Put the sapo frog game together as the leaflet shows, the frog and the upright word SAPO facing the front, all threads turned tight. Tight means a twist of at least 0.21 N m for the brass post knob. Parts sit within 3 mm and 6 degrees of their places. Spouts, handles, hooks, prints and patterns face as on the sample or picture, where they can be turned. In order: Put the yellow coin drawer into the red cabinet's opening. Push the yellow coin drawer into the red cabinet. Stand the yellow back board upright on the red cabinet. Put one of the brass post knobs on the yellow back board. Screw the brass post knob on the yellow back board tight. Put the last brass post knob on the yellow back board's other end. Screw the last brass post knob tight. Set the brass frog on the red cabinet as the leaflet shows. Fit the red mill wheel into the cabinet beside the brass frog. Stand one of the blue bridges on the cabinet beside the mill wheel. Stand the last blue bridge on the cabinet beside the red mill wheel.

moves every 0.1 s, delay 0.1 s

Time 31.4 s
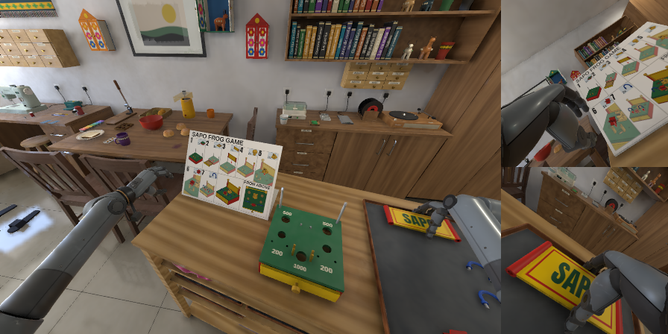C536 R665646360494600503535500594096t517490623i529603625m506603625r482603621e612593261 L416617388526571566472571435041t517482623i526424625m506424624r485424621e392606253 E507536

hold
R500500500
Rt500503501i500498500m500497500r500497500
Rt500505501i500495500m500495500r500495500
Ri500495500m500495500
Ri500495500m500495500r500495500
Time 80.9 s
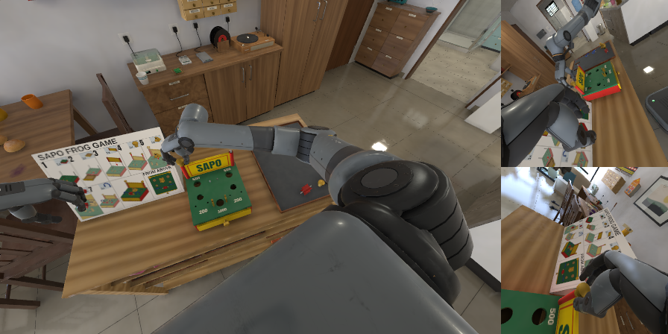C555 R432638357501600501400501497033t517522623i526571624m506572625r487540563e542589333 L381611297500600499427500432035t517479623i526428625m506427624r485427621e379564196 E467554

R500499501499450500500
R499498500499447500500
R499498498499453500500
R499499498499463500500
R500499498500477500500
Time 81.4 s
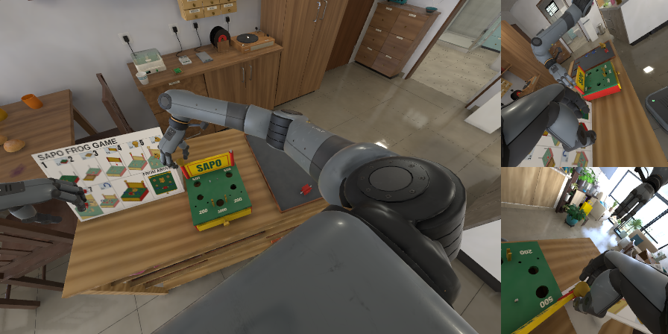C555 R433638357499600500441499420033t517522623i526571624m506572625r487540566e523579336 L381611297500600499427500432035t517479623i526428625m506427624r485427621e379564196 E467554

R501499499500490499500
R502499500500498499500
hold
Ri500501500m500499500
Rt500505500i500497500m500495500
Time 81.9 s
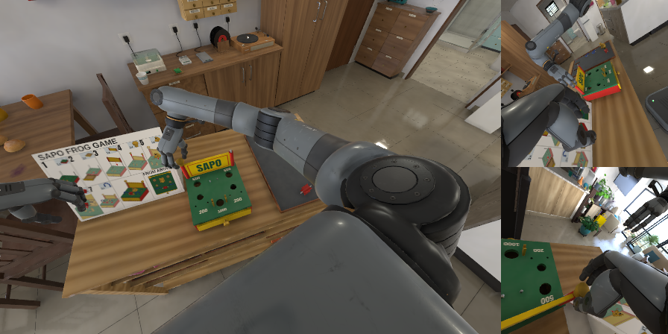C555 R433638357500600500453499412033t517522623i526571624m506572625r487540566e514576335 L381611297500600499427500432035t517479623i526428625m506427624r485427621e379564197 E467554

R499501500500501500500
R500501500500502500500m500495500
R501500500500503500500t500499500i500497500m500495500
R501500499500503500500i500497501m500495500
R500500499500504500500i500497501m500497500
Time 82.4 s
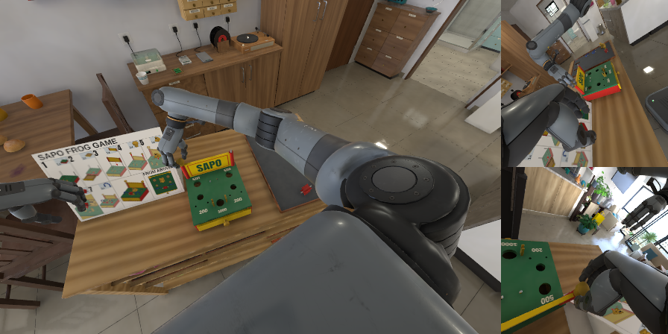C555 R433638357500600500449500414025t516524624i525567625m506565625r487540566e516577335 L381611297500600499427500432035t517479623i526428625m506427624r485427621e379564197 E467554

R500500500500509500500i500495500m500500499
R501500501500517500500i499494500
R501500501500530500500t501503499i500498499m500498499
R501500501500543500500t501508499i500497499m500495499r500500499
R501500501500549500500t501512498i500494498m500494499r500500497
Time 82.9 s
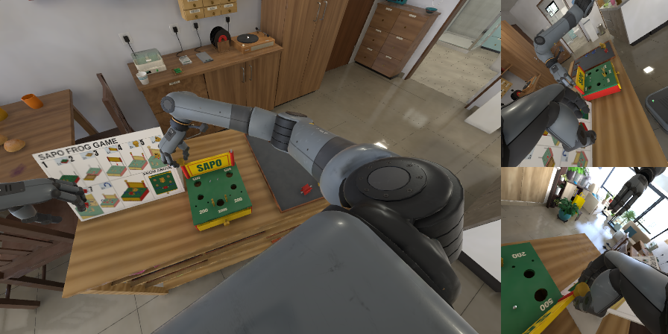C555 R433638357501600500422501438024t517524623i525564625m506564624r487540566e526580336 L381611297500600499427500432035t517479623i526428625m506427624r485427621e379564197 E467554

R500500500499551501500t501513497i499492497m500492497e538521492
R500500500499551501500i499491497m500492497r500500497e527528485
R500500500500551501500r500500497
R500500500500551501500r500500497
R500500500500552500500r500500497
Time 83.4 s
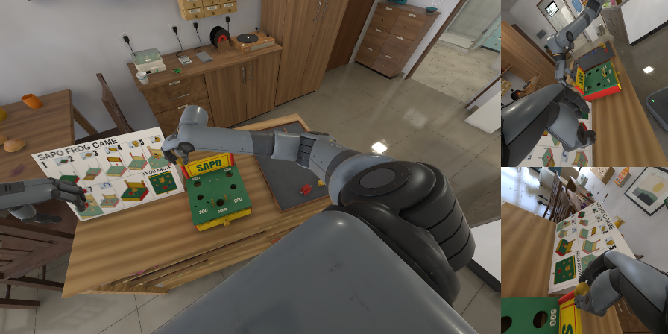C555 R432638357500600499404501528022t516526623i525564625m506563624r487540562e543592331 L381611297500600499427500432035t517479623i526428625m506427624r485427621e379564197 E467554

R500500500500553500500
R500501501500554500500r500501497
R500501501500553500500
R500501501500554499500
R500501500500548499500i499493498r500501499e457499487
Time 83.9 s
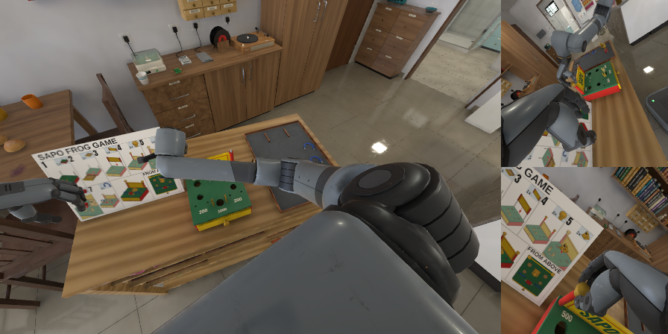C555 R432638358499600499472501596022t516525623i525563624m506562624r487541558e531604320 L381610297500600499427500432035t517479623i526428625m506427624r485427621e379564197 E467554

R500501500501538499500
R500501500501526499500
R500500500500512499500
hold
Rt503511498i500495499m500495498r500501499
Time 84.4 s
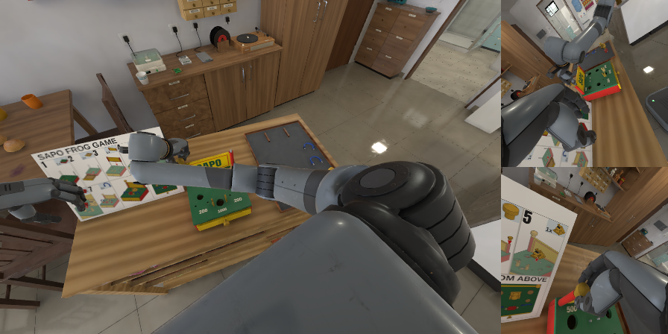C555 R432638358499600500522500598022t515525623i525563624m506562624r487542557e515603314 L381610297500600499427500432035t517479623i526428625m506427624r485427621e379564197 E467554

Rt503509498i500496499
Rt501505499i500498499m500497499
R500501500500499500500t499501500i500499500m500499500r500499501
R500501500500494500500t499499500i500501500m500501500
R499500500500486500500t500499500i500501500m500502500e514500508
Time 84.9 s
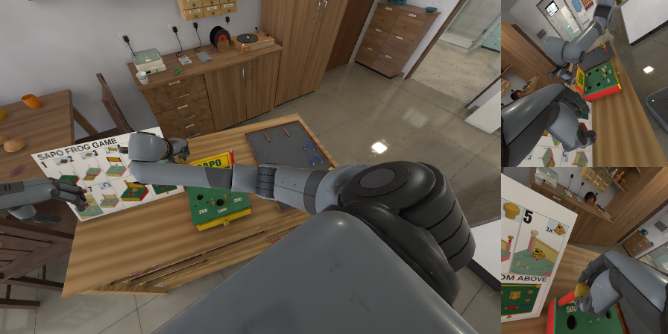C555 R432638358499600500520500598024t516524623i525564625m506563624r486542557e515603314 L381610297500600499427500432035t517479623i526428625m506427624r485427621e379564197 E467554

R499500500500474500500t500498500i500502500m500502500
R500500499500459500500t500498500i500503500m500502500
R501500499500449500500t500497500i500504500m500503500e545495519
R501499499501447500500
R501499499500446500500t501500500i500504500m500505500r500499503
